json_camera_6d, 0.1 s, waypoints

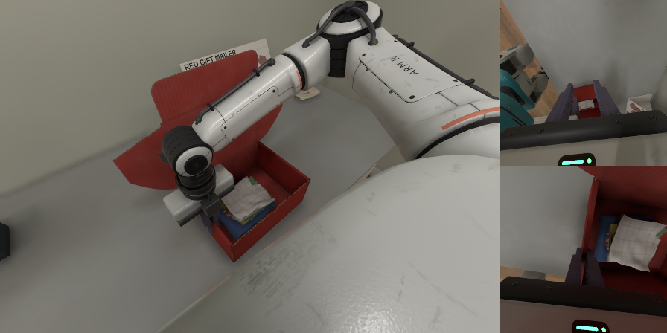R -96 144 502, 0 65 76, 75 -50 43, 9. L -380 84 264, 29 44 85, -57 -63 52, 45. Base. Head -36 50. Camera 582, 0 -64 -77
{"right": {"position": [-0.096, 0.144, 0.502], "rotation": [-0.663, -0.572, 0.483, 0.749, -0.504, 0.431], "gripper": 0.009}, "left": {"position": [-0.380, 0.084, 0.264], "rotation": [-0.768, 0.637, -0.066, -0.570, -0.633, 0.524], "gripper": 0.045}, "base": [0.000, 0.000, 0.000], "head": [-0.627, 0.871]}

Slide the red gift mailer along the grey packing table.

{"right": {"position": [-0.130, 0.166, 0.483], "rotation": [-0.692, -0.552, 0.466, 0.722, -0.527, 0.448], "gripper": 0.000}, "left": {"position": [-0.366, 0.054, 0.276], "rotation": [-0.768, 0.638, -0.064, -0.570, -0.634, 0.522], "gripper": 0.045}, "base": [0.000, 0.000, 0.000], "head": [-0.620, 0.872]}
